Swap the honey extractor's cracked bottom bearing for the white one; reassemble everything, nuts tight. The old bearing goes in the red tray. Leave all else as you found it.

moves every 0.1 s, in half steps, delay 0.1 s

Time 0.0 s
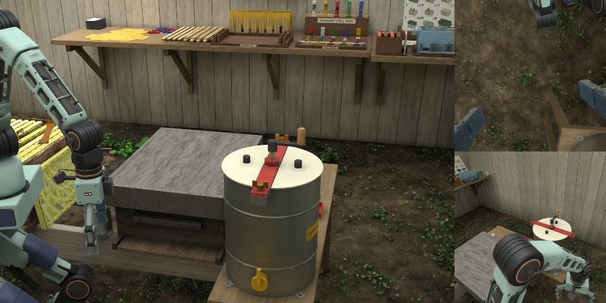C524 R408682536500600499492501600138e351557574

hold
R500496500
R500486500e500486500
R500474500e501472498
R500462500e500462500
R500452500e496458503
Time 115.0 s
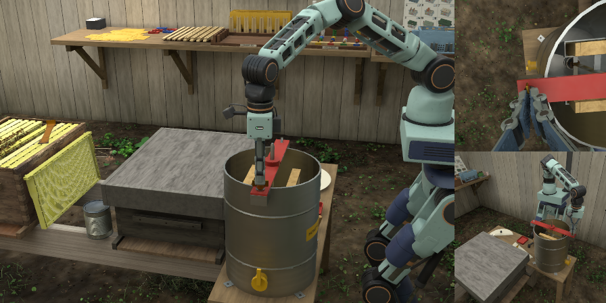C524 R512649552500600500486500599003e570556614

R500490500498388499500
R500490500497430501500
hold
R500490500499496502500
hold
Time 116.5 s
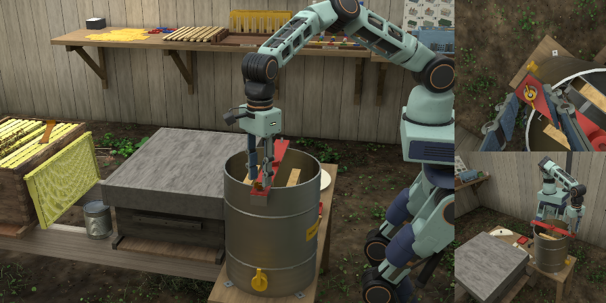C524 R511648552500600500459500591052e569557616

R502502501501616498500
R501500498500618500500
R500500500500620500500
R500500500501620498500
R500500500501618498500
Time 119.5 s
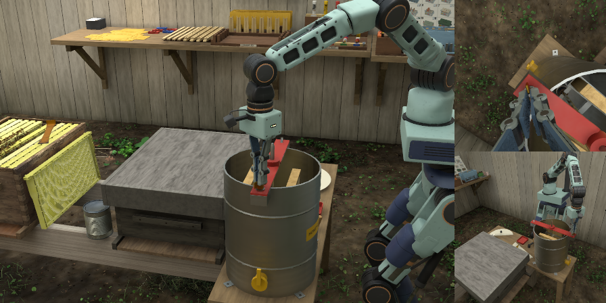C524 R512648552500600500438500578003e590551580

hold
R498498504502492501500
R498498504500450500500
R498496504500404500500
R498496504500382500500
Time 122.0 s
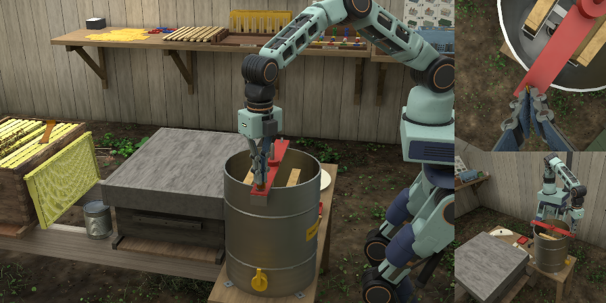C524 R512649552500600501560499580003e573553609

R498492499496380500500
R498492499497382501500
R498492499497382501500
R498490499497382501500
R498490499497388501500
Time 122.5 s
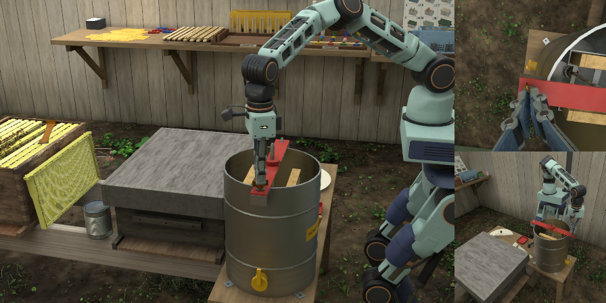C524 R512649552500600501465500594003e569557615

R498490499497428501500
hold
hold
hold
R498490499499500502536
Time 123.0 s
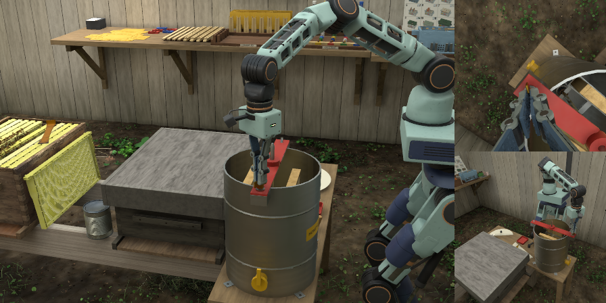C524 R512649552500600500437500578003e568558616

hold
hold
hold
hold
hold
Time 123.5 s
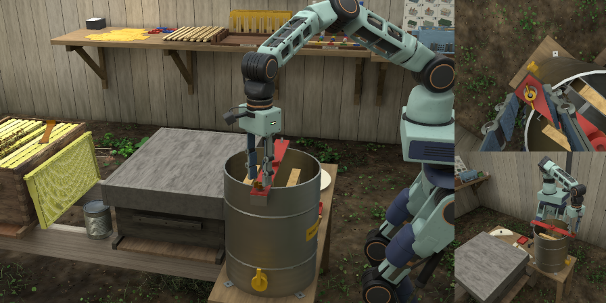C524 R511647552500600500437500578042e568558616

R502502501501528498510
R502502501501576498500
R501500498500608500500
R501500498500616500500
R500500500501618498500e511490483
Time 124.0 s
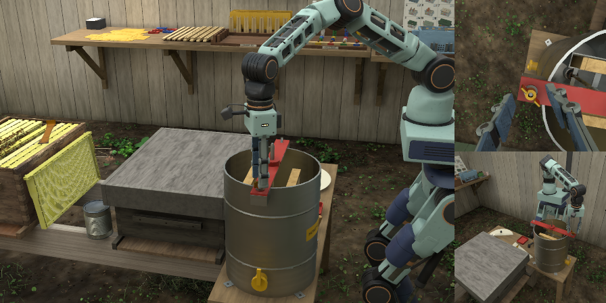C524 R512647552499600500502500600052e571555613

R500502500501620498500
R500500500501618498500
R500500500501620498500
R500500500503618499500
R500500500503620499500
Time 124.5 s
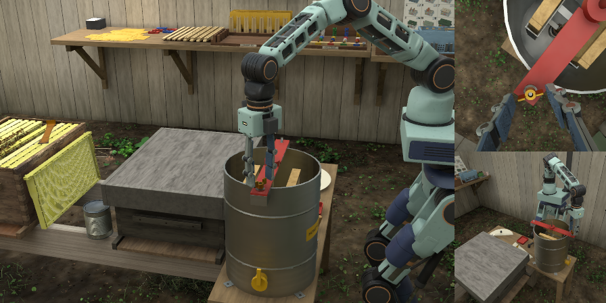C524 R512648552500600500595500530052e575552607

R500500500500620500500
R499502502500618500500
R500500500501618498500
R500500500501618498500
R500502500503618499500
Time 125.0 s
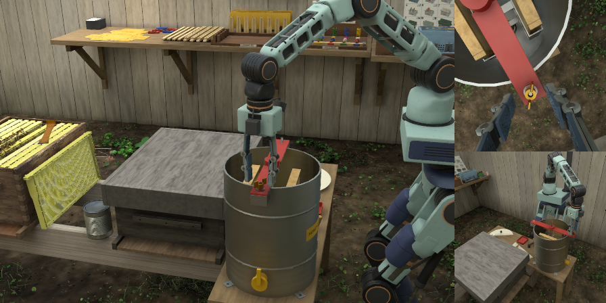C524 R511648552500600500576500435052e579549601

R502502501503618499500
R500500500500620500500
R499500502500618500500
R499500502503618499500
R500500500503620499500
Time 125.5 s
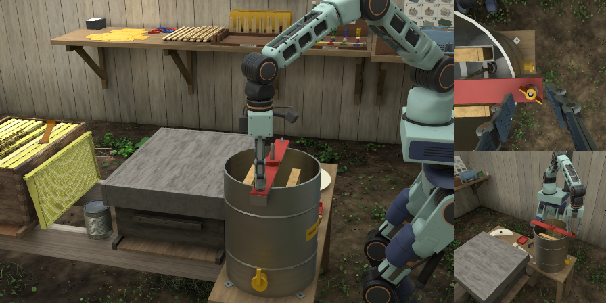C524 R511648552500600500475500403052e582549594

R500500500500618500500
R500500500500618500500
R500502500502618501500
R500502500502618501500
R502500501500618500490
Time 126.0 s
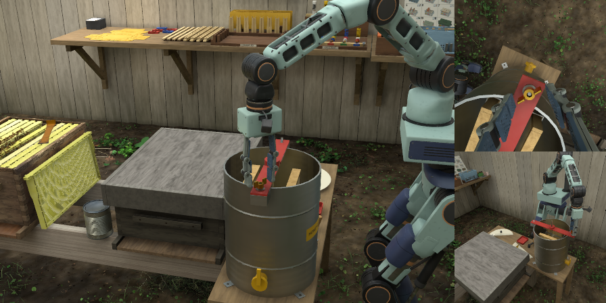C524 R512648552500600500402500480052e586549587

R499500502500620500500
R500500500503618499472
R500502500503618499500
R500502500500592500468
R500500500500544500500
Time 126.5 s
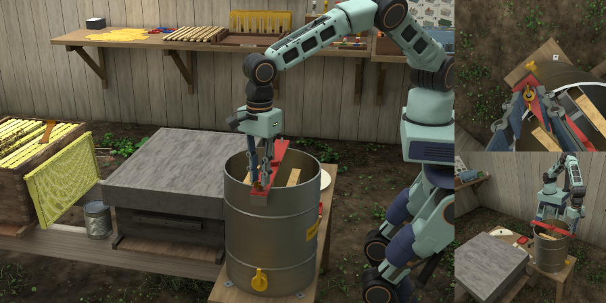C524 R512648552500600500434500575018e589551581

hold
hold
hold
hold
R496498503499472502500
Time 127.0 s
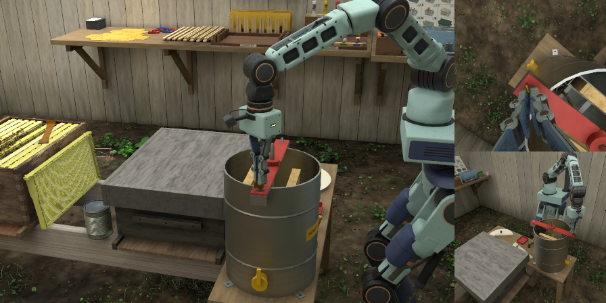C524 R512648552500600500438501578003e589551580

R496496503499426502500
R496496503499392502500
R496496503499380502500
R496496503497378501500
R496496503497378501500
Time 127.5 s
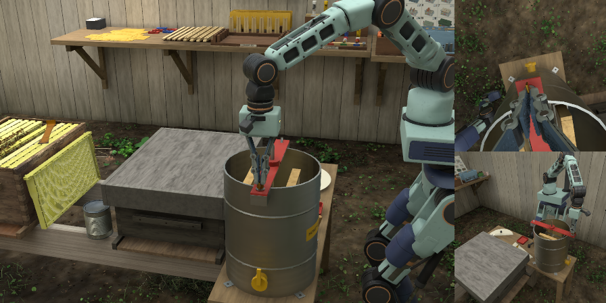C524 R512648552500600501400500499003e587549586

R497496501497378501500
R499494502498378499500
R499494502498378499500
R499494502498380499500
R499494502496380498500
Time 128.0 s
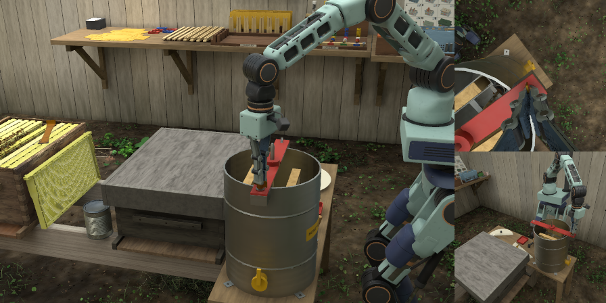C524 R512648552499600501459500409003e583548593

R499494502498380499500
R499494502498382499500
R499494502498380499500
R499494502498378499500
R499494502500380500500
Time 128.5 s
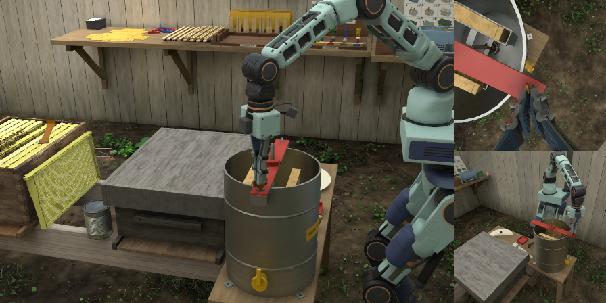C524 R512648552500600500564500423003e579549600

R499494502500380500500
R499494502500380500500
R499494502497380501500
R499492502497380501500
R497492501497382501500
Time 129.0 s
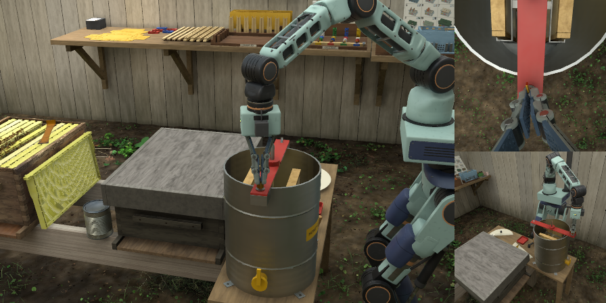C524 R512648552500600500594500535003e575551606

R498492499497382501500
R498492499497380501500
R498492499497380501500
R498492499497380501500
R498492499497382501500
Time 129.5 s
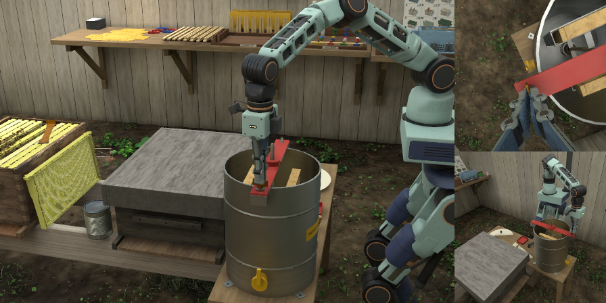C524 R512648552500600501520499598003e571555612

R498492499497380501500
R498490499497380501500
R498490499497406501500
R498490499497456501500
hold
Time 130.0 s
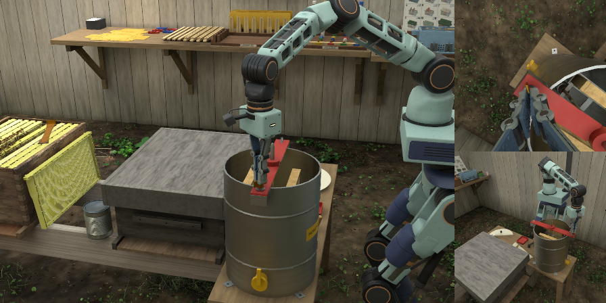C524 R512648552500600500438500579003e568558616

R498490499499498502500
hold
hold
R498490499499502502536
hold
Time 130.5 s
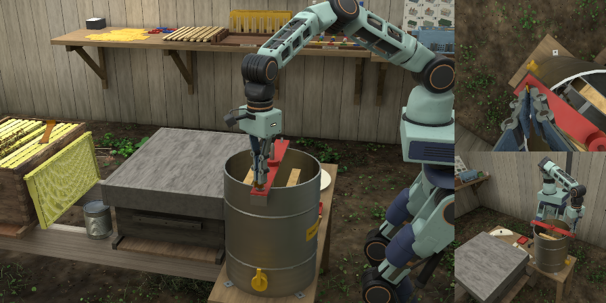C524 R512648552500600500437500578004e568558616

R498492499
hold
hold
hold
R503500499501526498510
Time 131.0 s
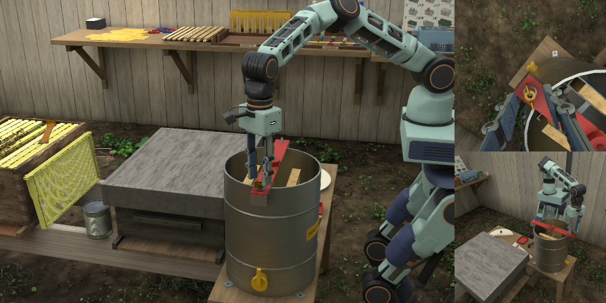C524 R511647552499600500438500578042e569558616

R500502500501574498500
R500502500500608500500
R501500498500618500500
R500498500501620498500e511488483
R500500500501620498500
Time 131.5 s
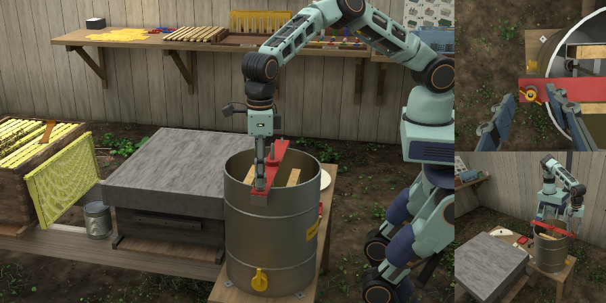C524 R512647552500600500524500597052e572554612

R500502500501620498500
R501502498501618498500
R500502500503618499500
R499500502502618501500
R500500500502620501490
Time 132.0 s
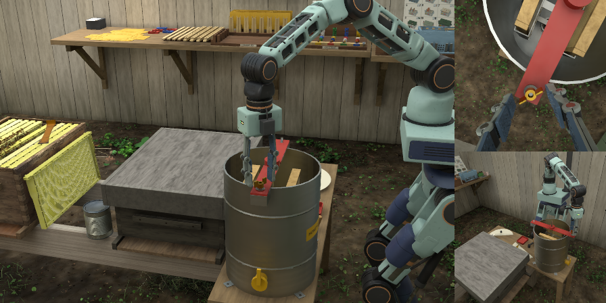C524 R511648552500600500598500520052e576551606

R502500501501618498500
R500500500501620498474
R499500502500620500500
R500500500502592501465
R500500500500544500500
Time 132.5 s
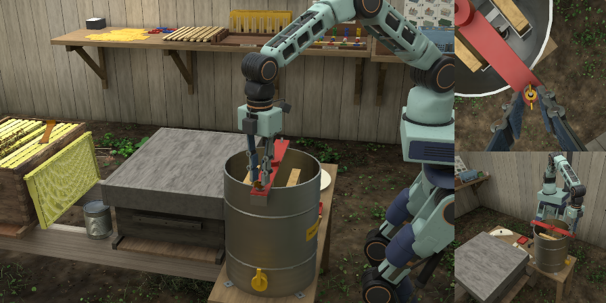C524 R512648552500600500566500425017e579549600

R500500500500510500500
hold
hold
hold
R499500502500476500500
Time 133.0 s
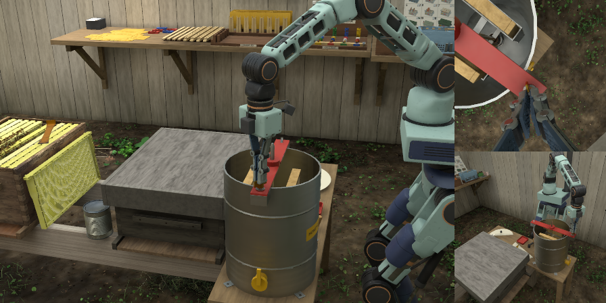C524 R512648552500600500562500422003e580549600

R499498502500434500500
R499496502500404500500
R499496502500394500500
R499496502499394502500
R499496502499394502500
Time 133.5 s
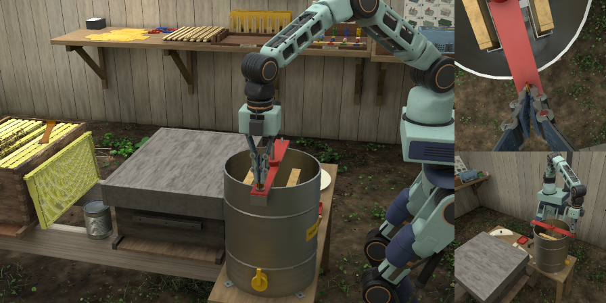C524 R512648552500600500600500492003e577550604

R499496502497394501500
R499496502498394499500
R497496501497392501500
R497496501497394501500
R497494501497394501500
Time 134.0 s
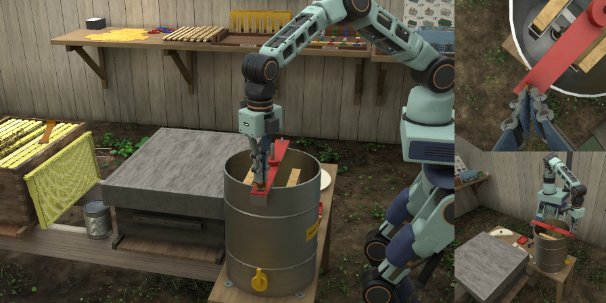C524 R512648552500600500561500579003e573553610

R497494501497394501500
R497494501497394501500
R496494500497394501500
R498498499499418502500
R498498499499460502500
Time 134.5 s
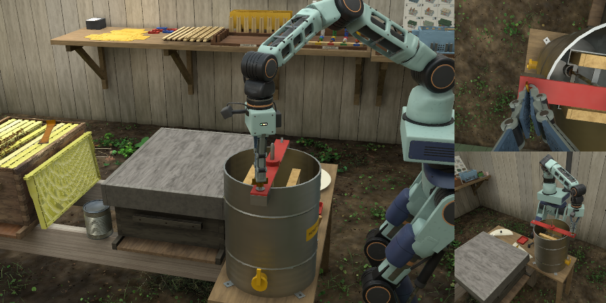C524 R512647552500600500473500596003e570556615

R498494499
R498488499
R498482499
R501480498
R501484498
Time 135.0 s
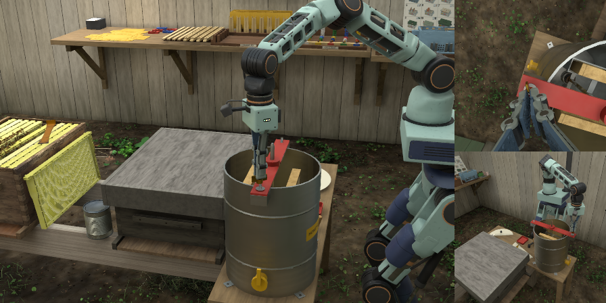C524 R511644552500600499469500595003e571555615

hold
hold
hold
R501476503
R503450508
R508434529500504500500
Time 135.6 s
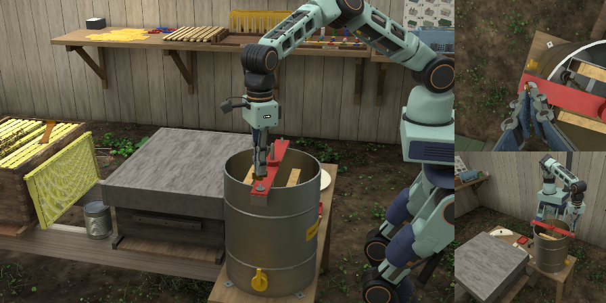C524 R512639553500600499469500595003e572552616

R516436553500508500500
R522454579501514498500
R528474595501520498500e541450568
R530488603501526498500
R531492606501532498500
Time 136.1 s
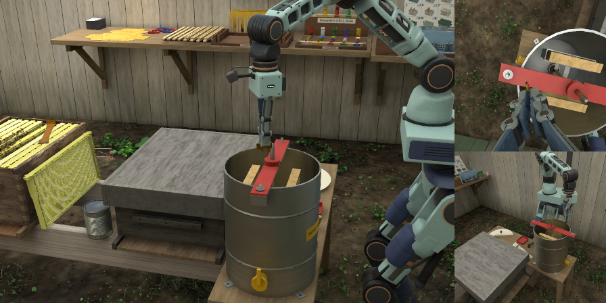C524 R518627574499600500484500599003e583539631

R530494603501538498500
R530498603501544498500
R530502603501548498500
R530504603501552498500
R528508602501554498500
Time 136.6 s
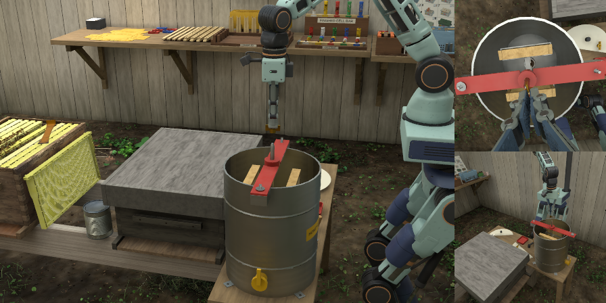C524 R526627603500600499527501596003e599528642

R530512603503554499500
R530514603503554499500
R528516602501554498500
R528518602501554498500
R530522603501554498500
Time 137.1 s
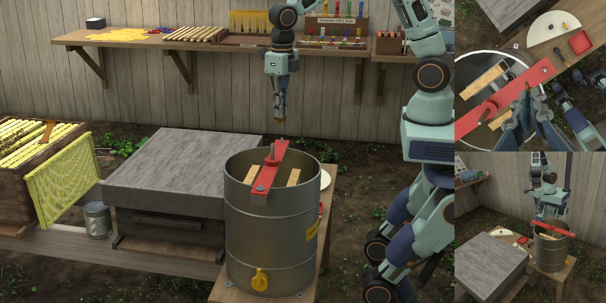C524 R533631628500600500567500574003e611522645

R529520600500552500500
R528522598501552498500
R529526596503552499500
R528534591503552499500
R525546587500552500500
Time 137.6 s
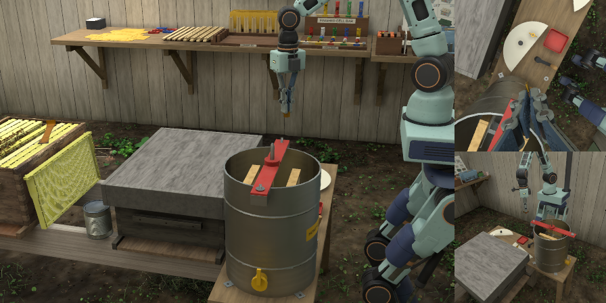C524 R541638658500600500596500528003e615522650

R523558586500552500500
R523564582503552499500
R525564583503554499500
R524566580502554501500
R523566582500554500500
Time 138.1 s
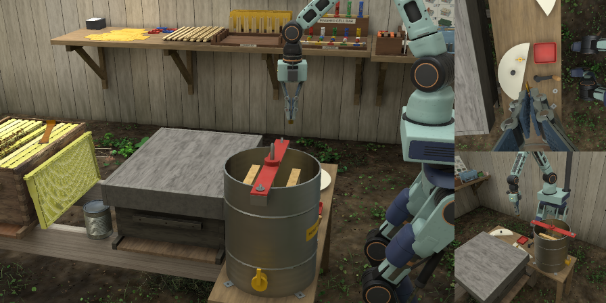C524 R548656681500600500597500477003e610528660

R523566582500554500500
R523566582503554499500
R524566580503554499500
R523566582502554501500
R523566582502552501500
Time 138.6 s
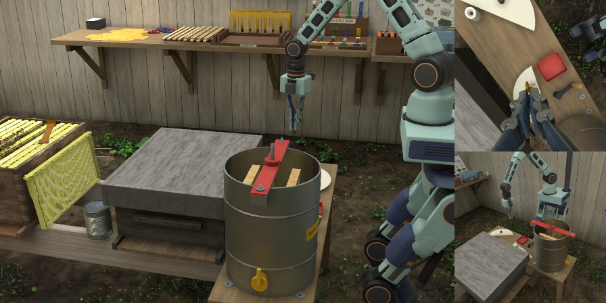C524 R554674703500600499574500432003e603538673

R524566580500552500500
R524566580500554500500
R524566580503554499500
R524566580503554499500
R523566582502552501500
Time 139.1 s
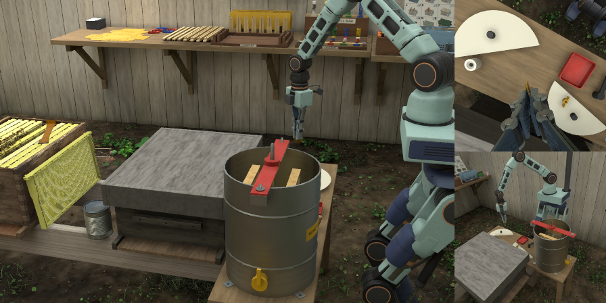C524 R560692725500600499531499405003e598554686

R523566582502550501500
R523566582502548501500
R524566580502542501500
R524566580502536501500
R524568580502530501500
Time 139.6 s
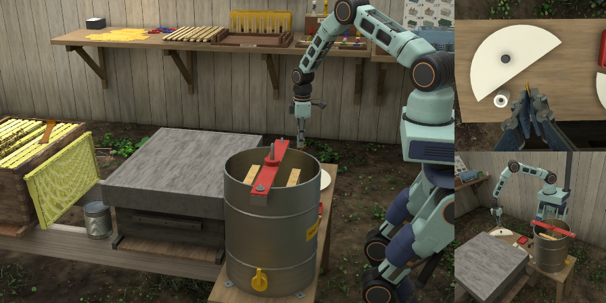C524 R566708745500600499492499400003e598575699

R523572577500524500500
R519580564502518501500
R514588548503512499500
R507582526503506499500
R502566510
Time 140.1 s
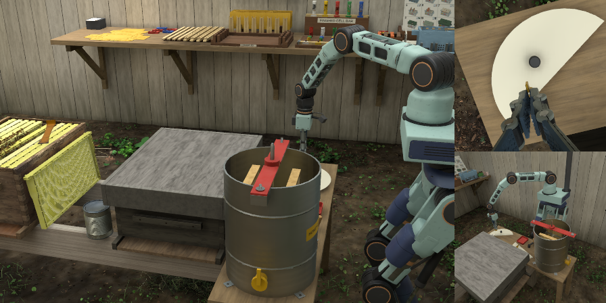C524 R571730762501600499474499403003e600603706

R500546504
R499528502
R498514499
R499508497
hold
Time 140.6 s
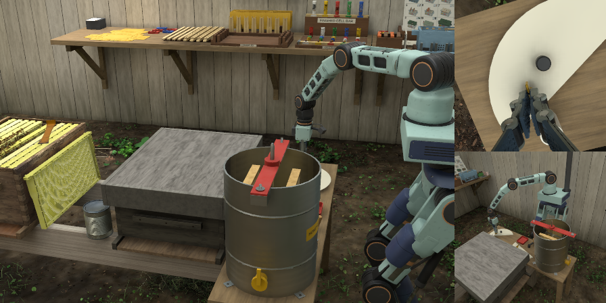C524 R571738763500600500474500403003e601610706

hold
R499504497500500500511
R499498497
hold
hold
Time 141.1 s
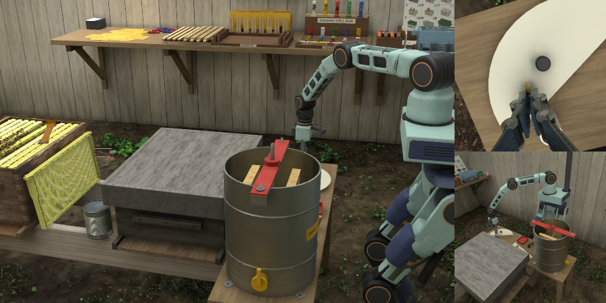C524 R571738763500600500474500403005e600609706

hold
hold
hold
hold
R500474500
R499446497
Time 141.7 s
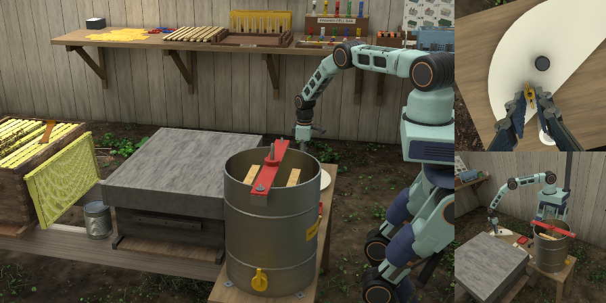C524 R571737763500600500474500403017e600607706

R494420486
R490410470
R484408452
R481418432
R476428420
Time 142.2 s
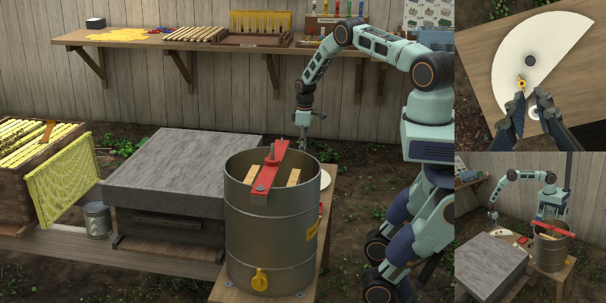C524 R568713753500600501474501403017e598580700

R475432417498500499503
R475434417
R477434418
R478434417
R477434418
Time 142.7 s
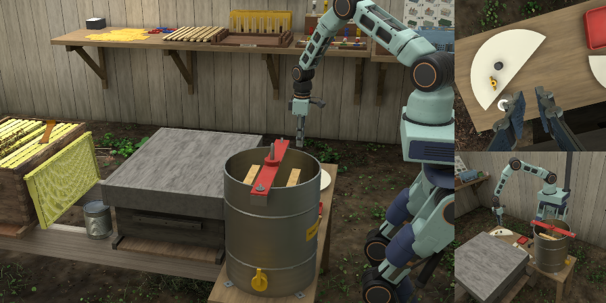C524 R562697732499600501474501404020e594557685

R475434417
R475434417498500499503
R476434416498500499503
R477434418
R475434417
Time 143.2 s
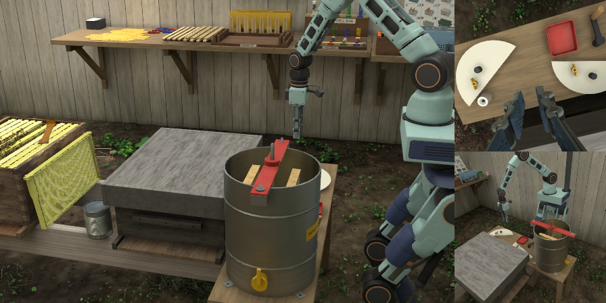C524 R556679709499600501474501404023e595540667

R475434417
R475434417
R477434418
R475434417498498499503
R475434417
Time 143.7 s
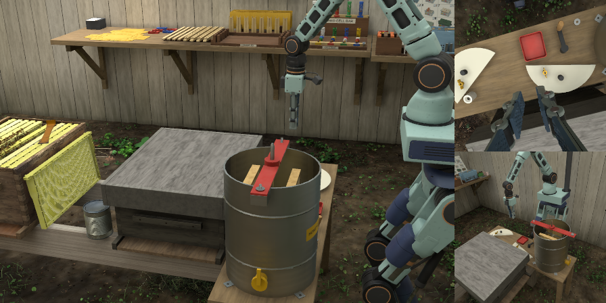C524 R550660686499600500474500404023e602528649

R475436417
R476438416
R475442413
R472448409
R472454405498500499503
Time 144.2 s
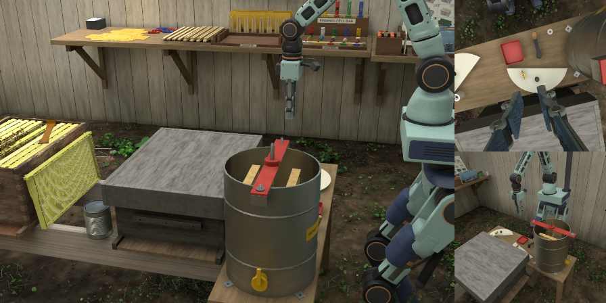C524 R543643663499600500474500403026e610521637

R471462404
R470468401500500500500
R469474399500500500504
R470478397
R472482398498500499505
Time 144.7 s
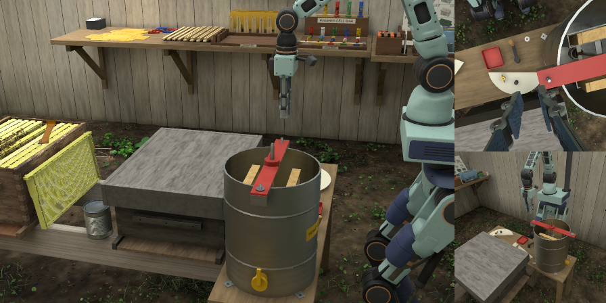C524 R534633633500600501474500403026e611521629

R470484397
R470488397
R469490394
R468492396
R468496396
